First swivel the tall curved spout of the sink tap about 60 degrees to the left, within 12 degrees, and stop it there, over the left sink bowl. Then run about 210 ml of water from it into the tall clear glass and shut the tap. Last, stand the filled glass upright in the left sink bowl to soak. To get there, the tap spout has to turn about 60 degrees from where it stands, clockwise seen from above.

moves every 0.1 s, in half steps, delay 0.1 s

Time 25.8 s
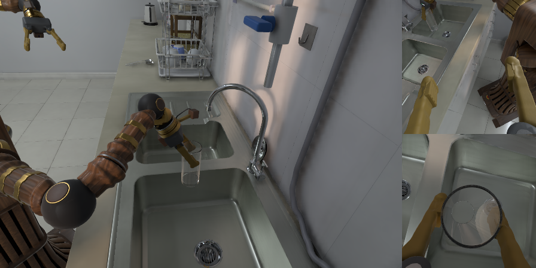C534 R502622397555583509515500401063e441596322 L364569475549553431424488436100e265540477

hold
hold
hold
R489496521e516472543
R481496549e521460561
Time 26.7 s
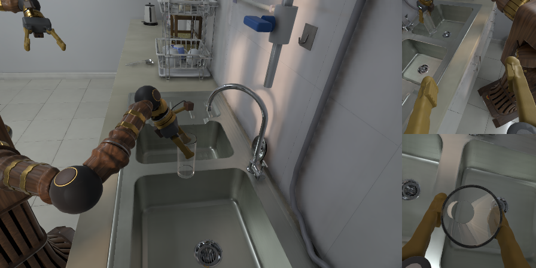C534 R497621413554583509515500401063e444588333 L364568475550553431424488436100e265540477

R450498648
R452502648
R461522642500496500500
R475546629
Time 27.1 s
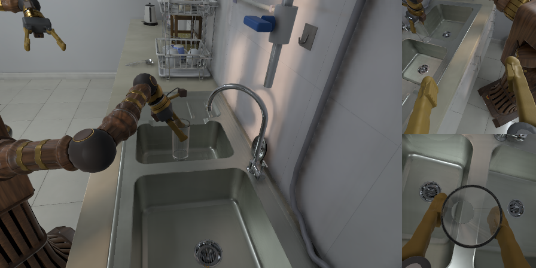C534 R490622436554584509516500401063e446579353 L364569475550553431424488436100e265540477

R499584592
R523612553
R543630518
R554636499
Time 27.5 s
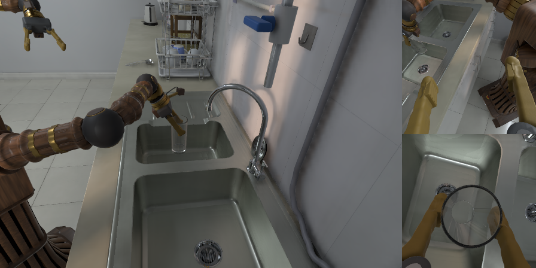C534 R491634448554584509517500401063e446582366 L364569475550553431424488436100e265540477

R564628493e507574554
R573614492
R583594492
R587576493
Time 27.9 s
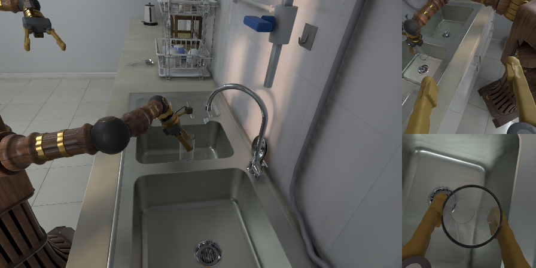C534 R503656448554584509517500401063e448591370 L364569475550553431424488436100e265540477

R582562494
R572556496
R550552493
R528546491
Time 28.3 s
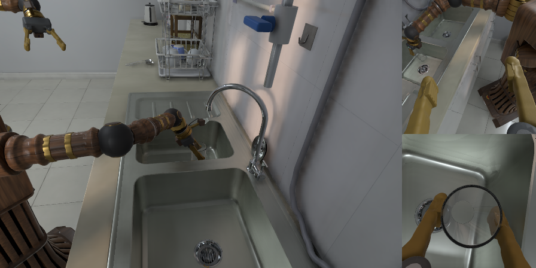C534 R515666449554584509517500401063e447597377 L364569475550553431424488436100e265540477

R511534491
R501522490
R496510492
hold
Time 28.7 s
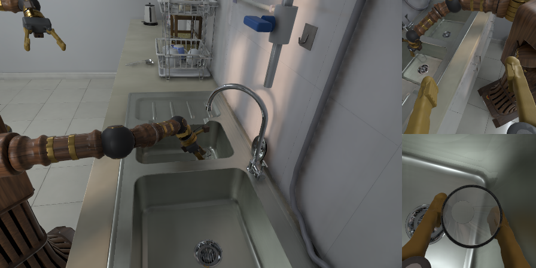C534 R516671448554584510517500401063e447600379 L364568475550553431424488436100e265540477

hold
hold
hold
R496498494500500500517
hold
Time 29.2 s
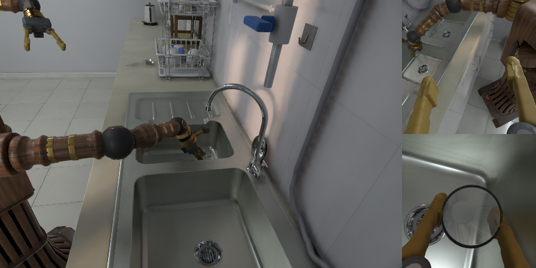C534 R516671448554583510517500401063e447600379 L364569475550553431424488436100e265540477

hold
hold
R492494494
R484482491
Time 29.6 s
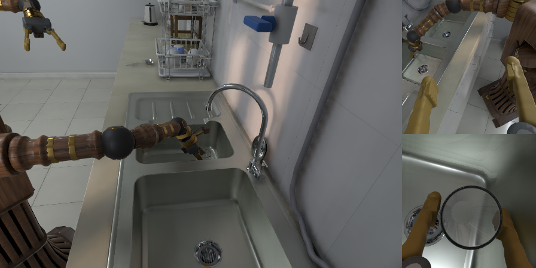C534 R516671448554584510517500401080e447601379 L364569475550553431424488436100e265540477

R474466491
R461444488
R449424485500500498500
R437406485500500494500
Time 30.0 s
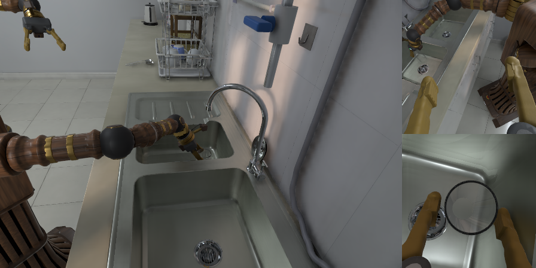C534 R512665448554583510517501402080e447596374 L364569475549553431424488436100e265540477

R431396478501500488476
R438390463503500478500
R455390442506500470500
R491406413506500464500
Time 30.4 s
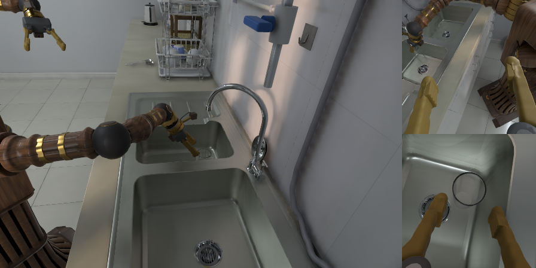C534 R503649444562578512518500402056e448588363 L364569475549553431424488436100e265540477

R526426391508500462500
R555448377508500462500
R571458372508500462500
R577464372506500462500
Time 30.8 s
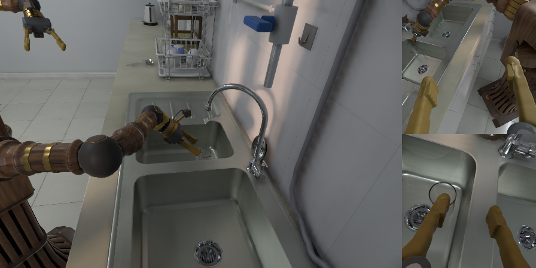C534 R510639425577562515518501402056e447590344 L364568475549553431424488436100e265540477

R579466372506500460500
R586470378506500460500
R598470389508498462500
R613474408508498464500
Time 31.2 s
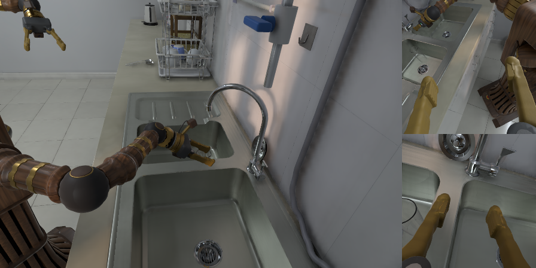C534 R524634407588545517519501402056e443597328 L364568475549553431424488436100e265540477

R626476432506498466500
R636480459506500470500
R641484481503500474500
R634490497503500480500
